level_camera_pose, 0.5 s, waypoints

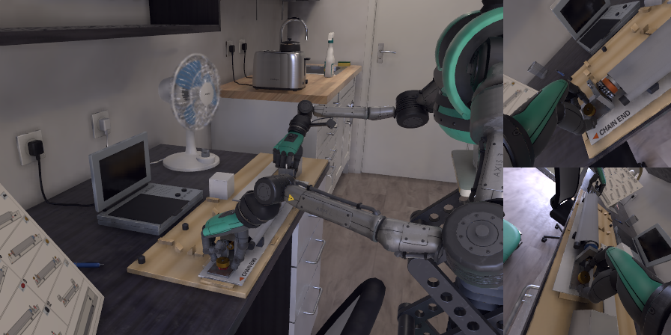R 120 469 1267, -5 100 -8, -54 -9 -84, 19, tips 15 23 124, 15 71 126, 7 43 72, -10 41 64, -22 40 58. L -56 469 772, -7 100 4, 88 8 -47, 20, tips 15 -23 125, 15 -72 125, 6 -44 73, -10 -41 63, -22 -39 58. Base. Camera 511, 0 33 94, 100 0 0
R530617567495600492446491416019t500500500i500500500m500500500r500500500l500500500 L486617443493600504588508453020t500500500i500500500m500500500r500500500l500500500 B500500500

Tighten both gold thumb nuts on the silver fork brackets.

R530617566495600492448491415019i500501499m500500502r500500502l501499502 Lm500500501r500501502l500500501
